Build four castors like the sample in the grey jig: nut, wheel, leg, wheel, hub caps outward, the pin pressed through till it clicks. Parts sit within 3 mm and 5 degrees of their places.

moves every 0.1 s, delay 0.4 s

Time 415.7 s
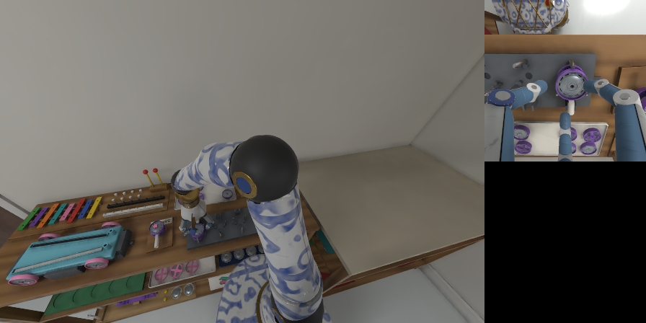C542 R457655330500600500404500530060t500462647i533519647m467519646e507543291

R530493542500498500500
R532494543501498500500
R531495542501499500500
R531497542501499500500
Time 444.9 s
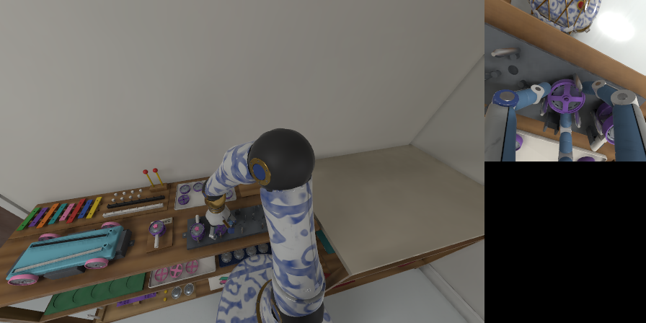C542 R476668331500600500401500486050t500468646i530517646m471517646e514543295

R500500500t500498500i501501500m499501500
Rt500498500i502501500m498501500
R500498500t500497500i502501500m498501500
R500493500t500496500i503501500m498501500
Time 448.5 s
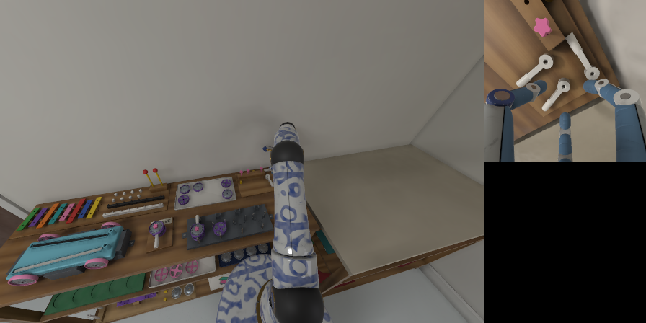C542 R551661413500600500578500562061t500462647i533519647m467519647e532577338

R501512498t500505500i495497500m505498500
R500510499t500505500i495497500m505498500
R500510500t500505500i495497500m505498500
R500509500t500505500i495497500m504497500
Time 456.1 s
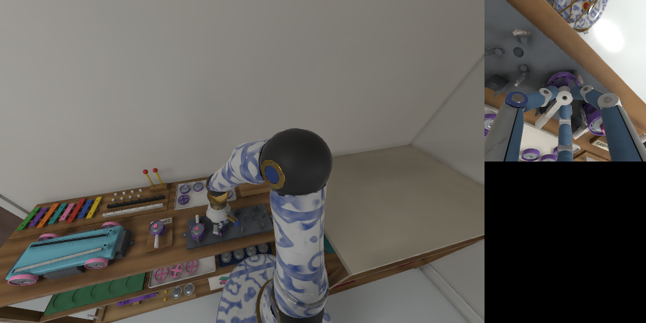C542 R475663331492600499408492461019t500480646i515509647m487507646e518541291

R501499500500504500500
R501501500499504503500
R500501500499502504500
R500501501499499504500
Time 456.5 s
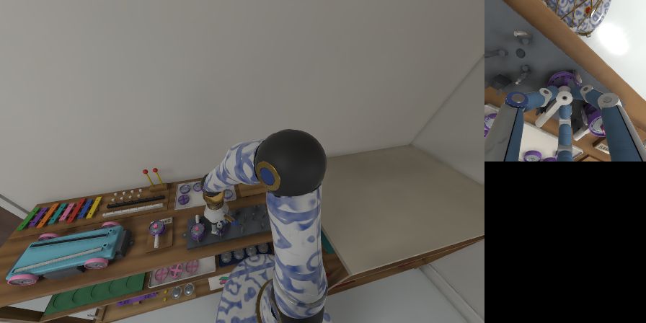C542 R475662331498600499407498463019t500480646i515509647m487507646e516541291

R501502501500497503500
R501502500500498502500
hold
hold
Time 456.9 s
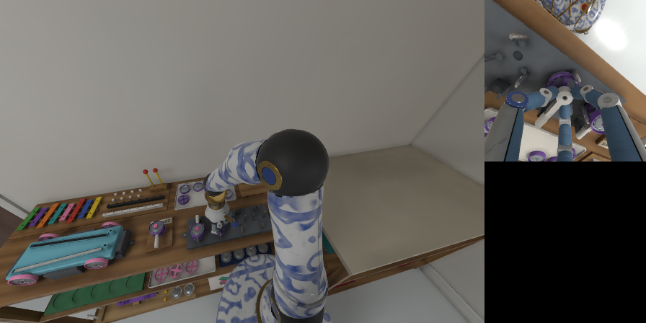C542 R475662331495600499406495467019t500480646i515509647m486507647e516541291

hold
R500499500501499496500
R499498500502498492500
R499494499501498494500
R500488500
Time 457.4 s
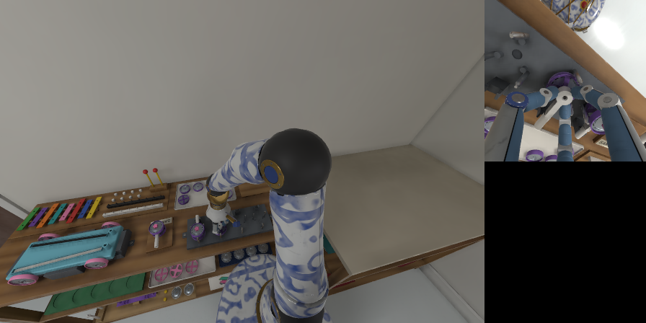C542 R475663331492600498407492465019t500480646i515509647m486507646e517541291

R501485500
R500486500
R501489500
R502493500
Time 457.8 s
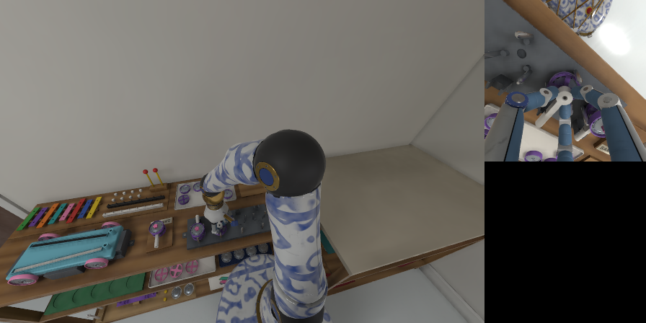C542 R475662331500600500407500463019t500480646i515509647m486507647e516541291

R501496500
hold
R500500500
hold
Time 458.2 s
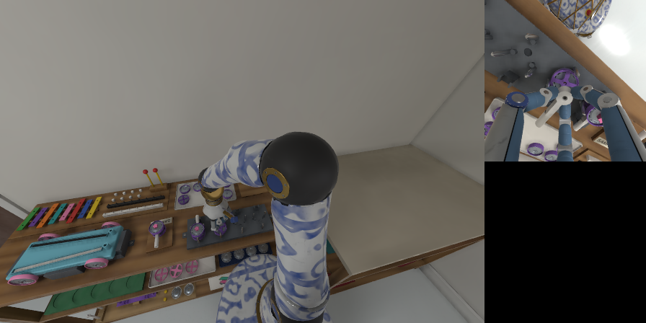C542 R476656331500600500407500463019t500480646i515509647m486507647e517539287

R500501500
R499509500i493495496
R498516499
R498516500
R500511500
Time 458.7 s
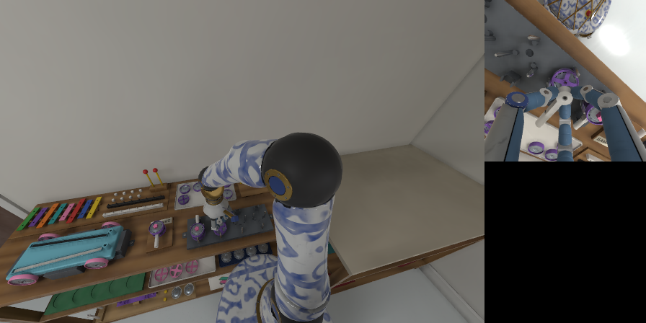C542 R476655331500600500407500463019t500480646i515509647m486507647e518539286

R501506500500502501500
R501502500500504502500
R501501500499505504500
R501501500499504504500
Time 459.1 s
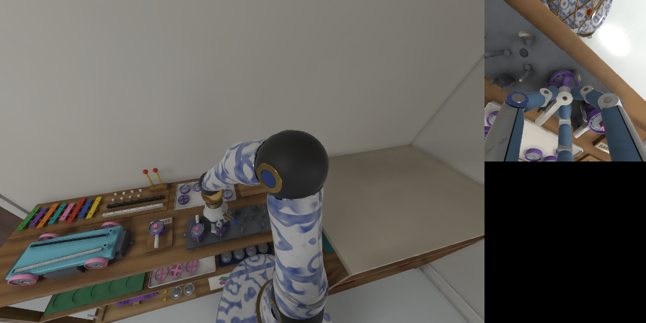C542 R475661331500600500407500463019t500480646i515509647m486507647e516541290

R500502500499501504500
R500502500499498503500
R501501500500498502500
hold
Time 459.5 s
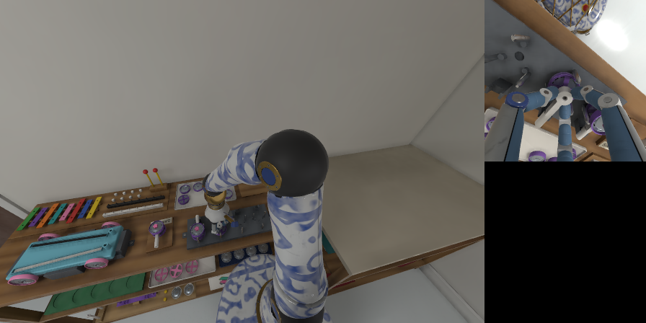C542 R476662331496600499405496468019t500481646i515509647m486507647e516541291

hold
hold
R499502501t500504499i497497499m503498499
R499503502t500499500i499500500m501500500
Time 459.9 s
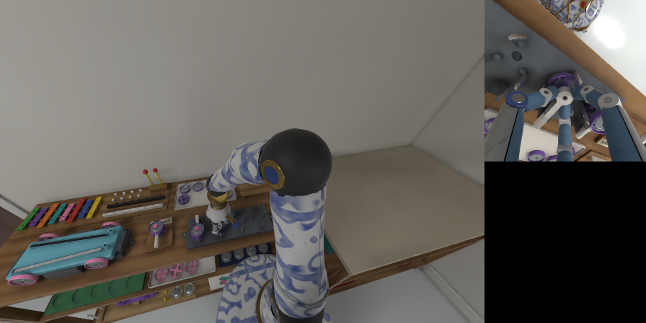C542 R476663331492600499406492467019t500481646i515510647m486507647e517541291

Ri501500500m499500500
Rt500498500i501501499m498501500
R500499500t500498500i502501499m497501500
R500497500499500499500t500498500m497501500
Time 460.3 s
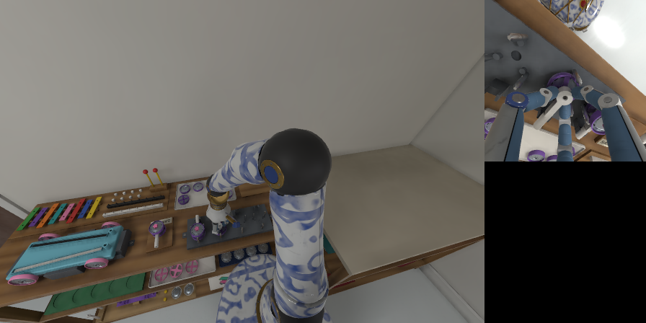C542 R475663332492600499406492467020t500480647i516510648m486507647e517541292

R500492500500500497500t500498500i503502500m497502500
R500488500501500496500t500499500i503501500m496503500
R500481499501500495500
R499478500501500495500
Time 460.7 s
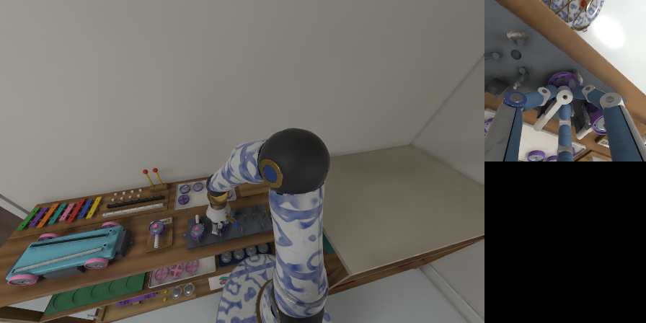C542 R475663332492600498406492467024t500477647i517511647m484508647e517541292

R499485500
hold
hold
hold
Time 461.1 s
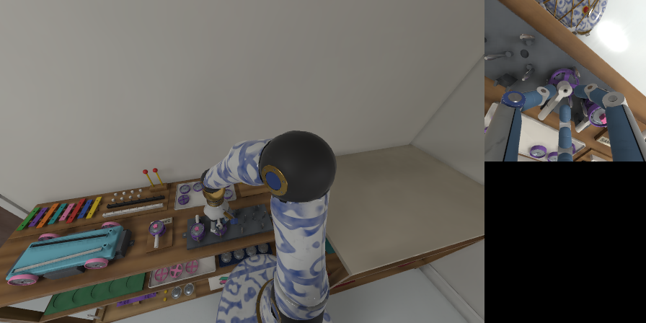C542 R475657332499600500406499467030t500476647i520512647m480511647e517540288

R500499502500503500500t500505500i495497500m505498500
R500498506500508500500
R498498512500516500500t500506500i495497500m505497500
R496499518500523499500t500505500i495497500m505497500
R497501519500524499500t500505500i495497500m505497500
